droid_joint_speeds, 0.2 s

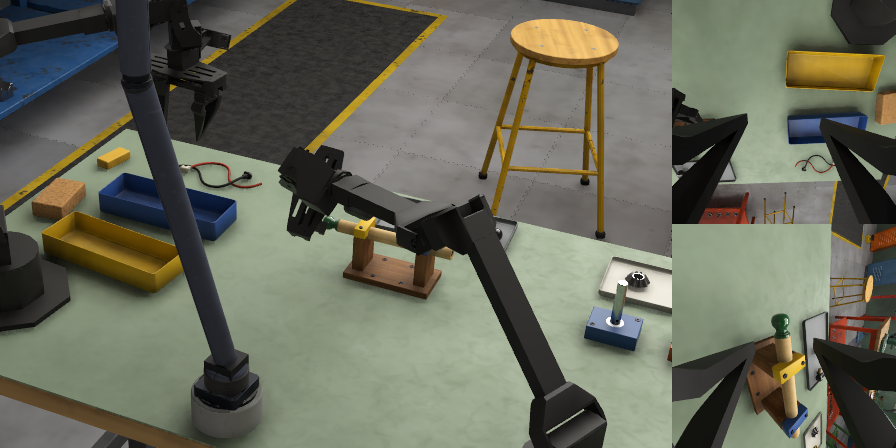R joints 69 43 53 -41 67 167, 392 58 122, 67 8 -73, 74 2 68, 53. L joints 43 -11 94 0 96 42, 277 263 267, 1 -2 -100, 3 100 -2, 66. Camera -1017 -684 1049, 76 39 -51, 48 -88 4

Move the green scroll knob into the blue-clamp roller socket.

[-0.07, 0.32, -0.12, -0.27, -0.19, 0.04, 0.20, 0.00, 0.00, 0.00, 0.00, 0.00, 0.00, 0.00]
